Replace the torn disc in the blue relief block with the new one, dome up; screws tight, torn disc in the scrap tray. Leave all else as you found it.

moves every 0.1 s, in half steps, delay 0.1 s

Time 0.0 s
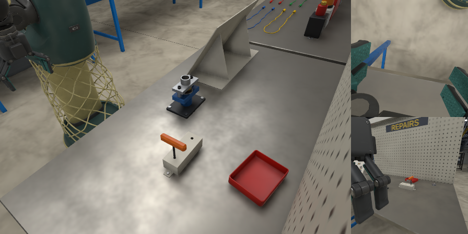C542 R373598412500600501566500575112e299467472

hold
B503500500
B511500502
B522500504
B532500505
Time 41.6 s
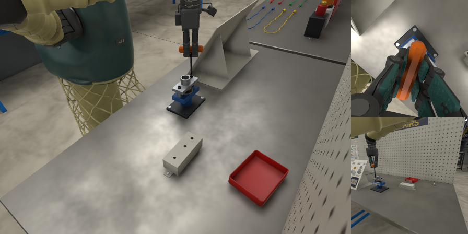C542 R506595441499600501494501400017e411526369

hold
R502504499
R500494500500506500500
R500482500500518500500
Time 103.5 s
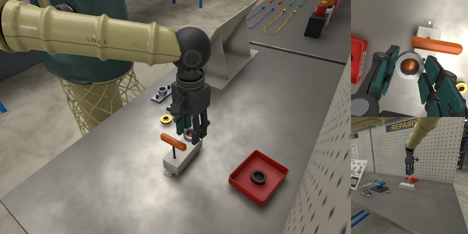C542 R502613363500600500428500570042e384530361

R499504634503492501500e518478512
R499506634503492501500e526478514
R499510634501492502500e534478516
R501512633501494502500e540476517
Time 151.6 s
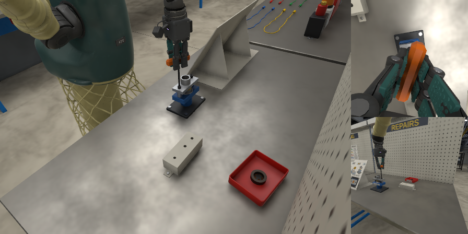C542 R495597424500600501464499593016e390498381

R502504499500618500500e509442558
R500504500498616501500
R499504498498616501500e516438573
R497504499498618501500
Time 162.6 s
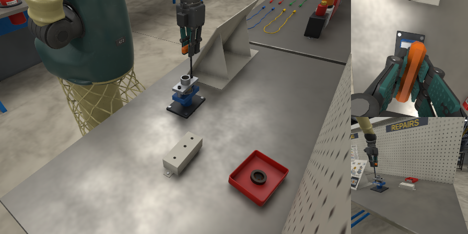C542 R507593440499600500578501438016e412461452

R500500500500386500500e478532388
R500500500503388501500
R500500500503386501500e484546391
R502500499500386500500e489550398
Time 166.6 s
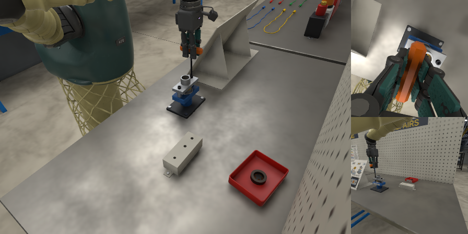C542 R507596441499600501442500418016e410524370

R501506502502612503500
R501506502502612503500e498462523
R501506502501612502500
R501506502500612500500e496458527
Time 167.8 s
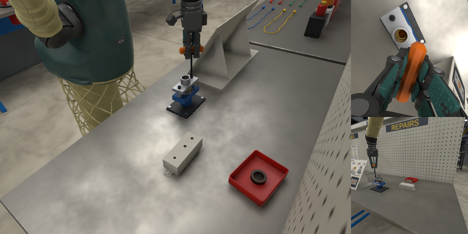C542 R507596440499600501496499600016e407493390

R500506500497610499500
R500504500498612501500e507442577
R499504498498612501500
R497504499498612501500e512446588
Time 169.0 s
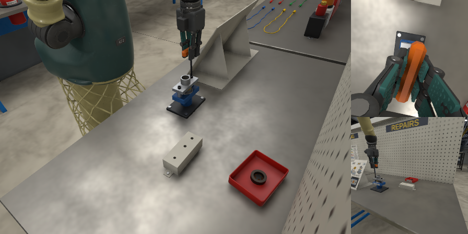C542 R507596440500600501565501424016e412463445

R499504503498602504500e534492607
R499504503498578504500
R500502500499544503500
R500498500498504501500
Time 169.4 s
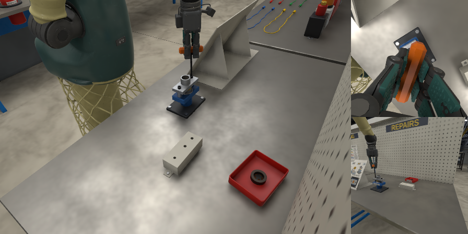C542 R507596440500600501505501400016e418461466

R500492500500472500500e488498474
R500486500500454500500e478498452
R500486500500438500500e475500435
R500492500500412500500e471506411
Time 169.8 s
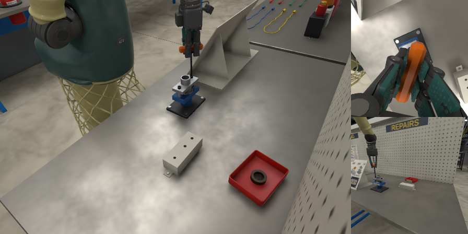C542 R507594440499600500528500404016e416460463

R500496500501394502500e472514394
R500500500503388501500
R500500500502388499500e476530387
R498500501500386500500
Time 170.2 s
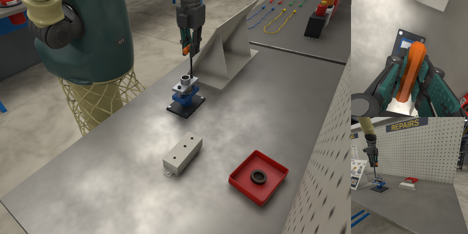C542 R507594440499600501588501452016e410463442

R497500499500386500500e482542392
R500500500500386500500
R502500499500386500500e490554399
R502500499501386502500
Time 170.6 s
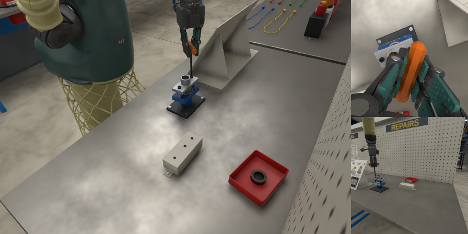C542 R506594440499600500593501536016e406472419

R502500499501386502500e497562411
R501500502502386499500
R501500502502386499500e498560427
R501500502500386500500e504562433
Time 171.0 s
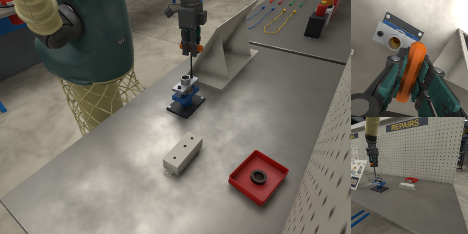C542 R507594440499600501533499595016e405484400

R500502500500386500500
R501502502500386500500e506558446
R501500502500386500500
R501500502500388500500e508554457
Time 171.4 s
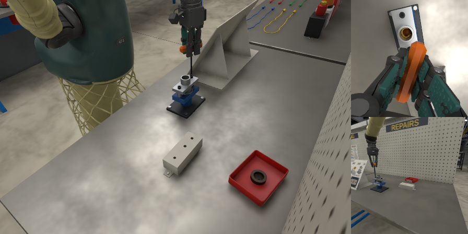C542 R507594440499600501449499586016e406497386

R501500502500390500500
R501500502500392500500e509552466
R499500503500392500500
R500500500500390500500e508548471
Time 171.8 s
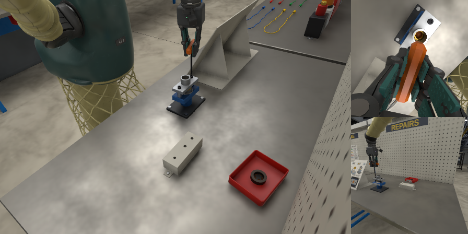C542 R507594441499600501402499521016e408508378

R501500502500390500500
R501502502500392500500e511546476
R499500503500392500500
R499500503501392502500e510544479
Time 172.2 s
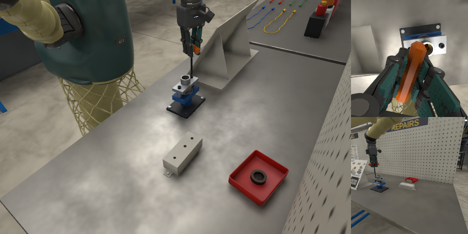C542 R507594441499600500419499442016e409518372

R499500503500396500500
R500500500500406500500e507536486
R498500501500420500500
R498502501500442500500
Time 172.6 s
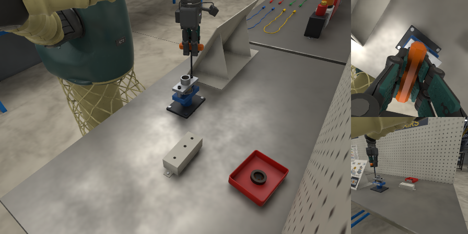C542 R507594441499600501479500402016e411527369

R501502502500460500500e506516494
R501504502500478500500
R500508500
R498510501
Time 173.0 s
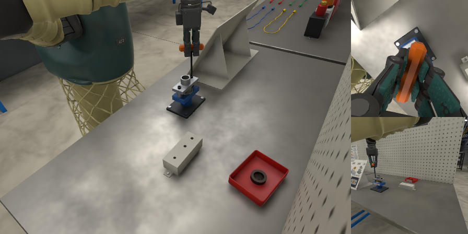C542 R507595441499600501505501400016e412530367

R498512501500500500500
R501510502
R501506502
hold
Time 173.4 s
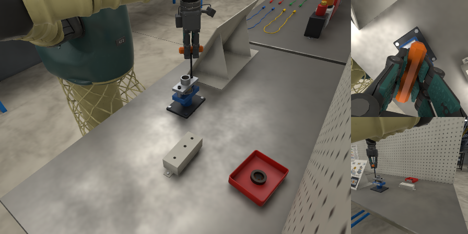C542 R507597441499600500505501400016e412531367

hold
R500504500500530500500
R500506500500564500500e496484505
R501506502500586500500
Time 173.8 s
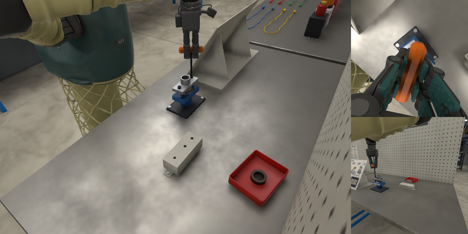C542 R506597441499600500490500401016e412530367

R501506502501600502500e494470513
R501506502501608502500
R499506503501610502500e494466516
R499506503501610502500
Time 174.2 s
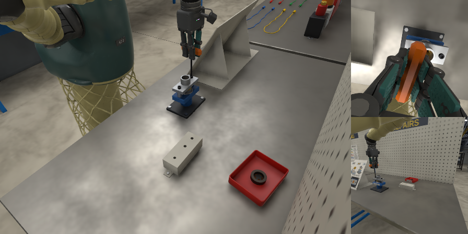C542 R507597441499600501425500434016e410523370

R501506502501610502500e496462519
R501506502501612502500
R501506502501612502500e495458525
R501506502500612500500
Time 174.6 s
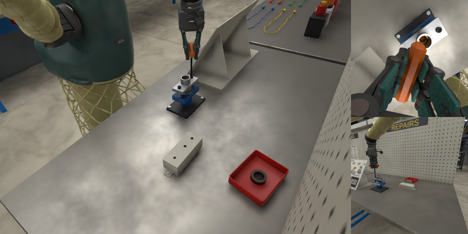C542 R507597441499600501401499511016e409514375

R501506502500610500500e495456529
R501506502500612500500
R503504501500612500500e495452537
R502504499500612500500
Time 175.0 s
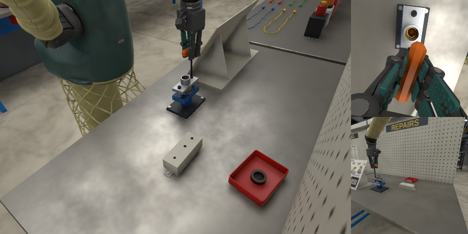C542 R507597441499600501440499580016e408504382

R502504499500612500500e496446545
R500506500499610498500
R500506500497610499500e499442558
R500504500498610501500
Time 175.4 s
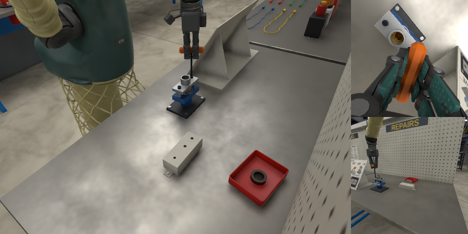C542 R507597440500600501519499598016e407492391

R499504498498610501500e505442571
R497504499498612501500
R497504499498610501500e509442584
R498504501499610503500
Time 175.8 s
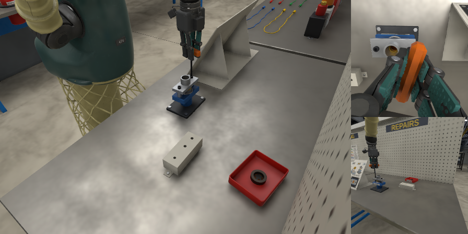C542 R507597440500600501585500552016e407480406

R498504501499610503500e516450595
R498504501498612501500e519454600
R497504502497612502500
R498504504498610504500e526462610
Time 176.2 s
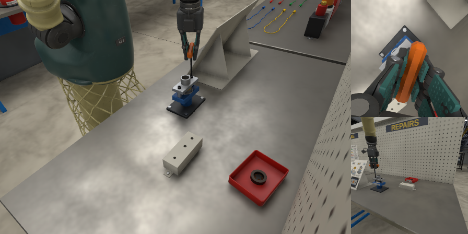C542 R506597440500600501596500473016e409470424

R499504503498610504500
R499504503498610504500e531476611
R499504503497608502500
R499504503497586502500e527488590
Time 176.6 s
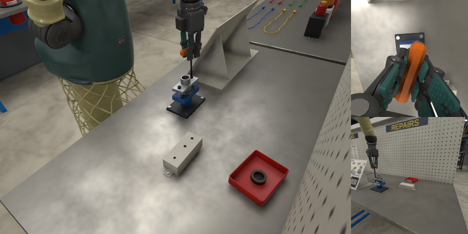C542 R507597440500600501545501411016e413463447

R498504501499558503500e525494575
R500500500501518502500e516498554
R501494502498482501500
R501488502498460501500
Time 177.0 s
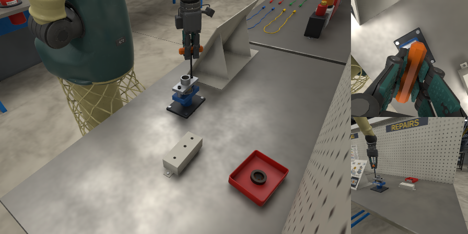C542 R507597440500600501516501401016e417461462

R500486500500446500500e475500435
R499490498502422499500e469508401
R499496498502400499500e470518388
R498498501500388500500
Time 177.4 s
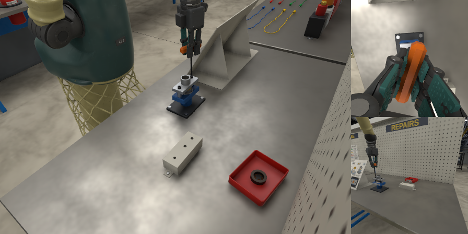C542 R507594440500600500562501421016e413461451

R498498501500388500500e479534390
R501498502501386502500
R501500497501386502500e487548392
R501502497500386500500
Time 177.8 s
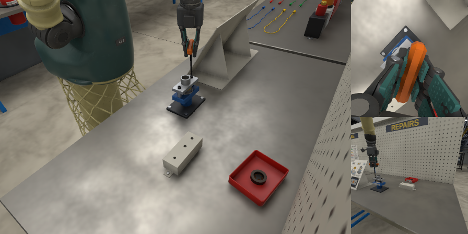C542 R506594440499600500600501495016e408468427

R500500500502386499500e489556402
R499500503502386499500e494560406
R502500499500388500500
R502500499500396500500
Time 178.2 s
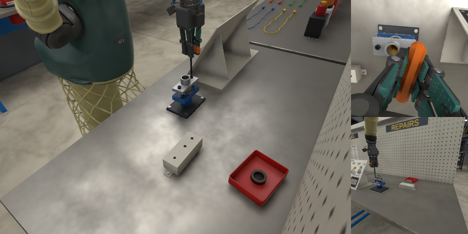C542 R506594440499600501568500573016e405480406

R501500502500406500500
R499500503500406500500
R501500502500398500500e503550450
R501500502500390500500
